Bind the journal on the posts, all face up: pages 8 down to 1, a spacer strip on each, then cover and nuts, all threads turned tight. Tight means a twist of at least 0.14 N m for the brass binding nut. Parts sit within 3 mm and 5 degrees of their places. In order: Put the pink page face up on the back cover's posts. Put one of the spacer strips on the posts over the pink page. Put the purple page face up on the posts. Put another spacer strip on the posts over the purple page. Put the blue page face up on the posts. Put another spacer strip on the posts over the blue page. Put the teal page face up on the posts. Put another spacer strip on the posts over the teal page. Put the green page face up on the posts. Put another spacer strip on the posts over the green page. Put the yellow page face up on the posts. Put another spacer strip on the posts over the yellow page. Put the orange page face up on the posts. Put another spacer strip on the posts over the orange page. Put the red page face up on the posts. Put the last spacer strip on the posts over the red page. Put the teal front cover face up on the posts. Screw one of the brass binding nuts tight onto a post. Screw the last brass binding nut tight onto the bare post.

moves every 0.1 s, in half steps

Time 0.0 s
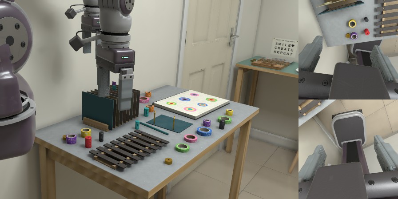C519 R483567433501600500555500416094e463455395 L456560526500600500554500416094e423461481

R499498498 L499498498
R498494496 L499492498
R498480496e500482500 L498478496e500482500
R498464496e501464502 L500462496e500464500
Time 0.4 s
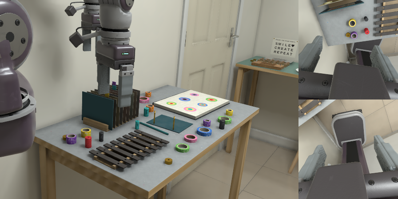C519 R483564433501600500555500416094e462453395 L456557526500600499554500416094e423460481

R499452498e500456500 L500452496e500456500
R501448497e498456496 L499448498e499456498
R501454497e499458498 L499452498e500458500
R499460498e501460502 L499458498e501460502
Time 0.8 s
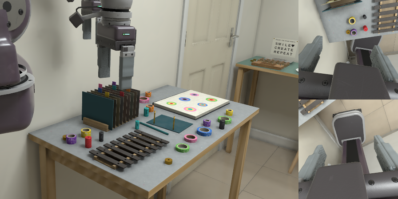C519 R483554433500600500555500416094e462443394 L456547526500600500554500416094e422450481

R498472496e504466509 L498472496e504466505
R498488496
L501496497
hold
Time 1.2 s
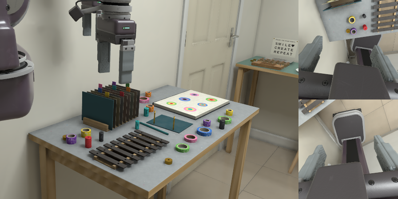C519 R483552433500600500555500416094e463439396 L456545526500600499554500416094e423446482

hold
hold
hold
B500498503
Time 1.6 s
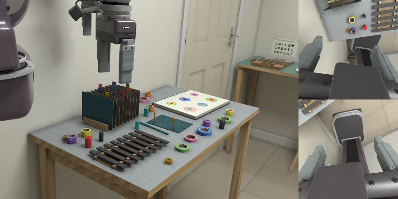C519 R483552432501600500555500416094e463439395 L456544526500600499554500416094e423446481

B501495507
B501492511
B501488516
B502485521
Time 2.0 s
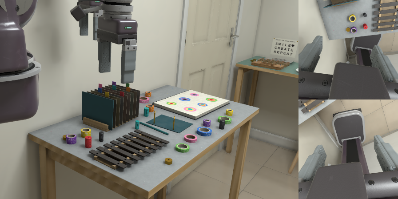C519 R484552433501600500558500419094e465439395 L453544525500600499557500418094e422446479

B503482526
B503479529
B503475534
B504472539
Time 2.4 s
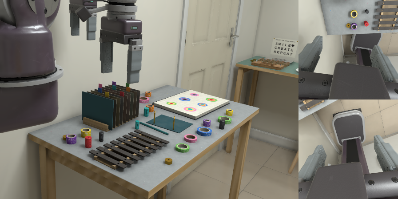C519 R487552433501600500566500425094e470439393 L447544522500600499565500424094e420446474

B505470542
B505467545
B506464551
B506462554
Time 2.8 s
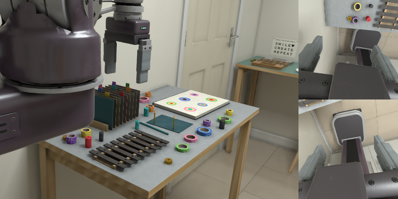C519 R490552433500600500576500435094e480439392 L438544515500600499575500434094e419446465

B506459557
B507456561
L500498496 B508454564
B509452567
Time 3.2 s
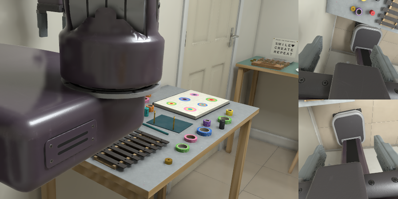C519 R495552434500600500587500450094e492439392 L428544505500600499586500450094e419446452

B509450570
B509448573
B509447575
B510446577
